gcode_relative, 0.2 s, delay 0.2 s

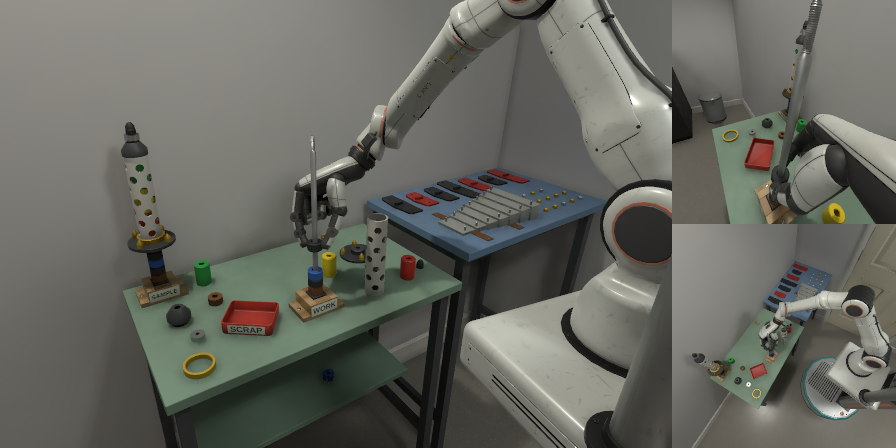R 579 274 895, -36 25 -90, 62 78 -3, 14, tips 21 42 177, 21 90 178, 10 63 89, -15 60 79, -31 60 72. Base. Camera -230 553 1330, 84 -34 -42, -38 -93 0

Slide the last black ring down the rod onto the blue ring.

G91 G1 X0.0 Y-0.2 Z-12.4 A0.2 B0.1 C0.2 S0.2
M100 (thumb) -0.8 -4.0 1.0
M100 (index) -1.0 3.7 0.9
